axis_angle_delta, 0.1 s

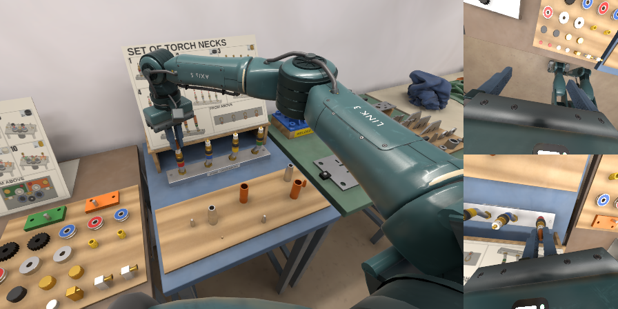R 582 -77 959, 0 0 -100, -32 95 0, 11. L 314 364 1067, 0 0 -100, 0 -100 0, 110. Base. Head -24 41. Camera 106 -34 1312, 69 -31 -65, -41 -91 0

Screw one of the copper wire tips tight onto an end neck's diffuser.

right position: 0.0 0.1 0.0; rotation: 0.00 0.00 -1.00 27.5; gripper: 0.0
left position: 0.0 0.0 0.0
base: 0.0 0.0 0.0
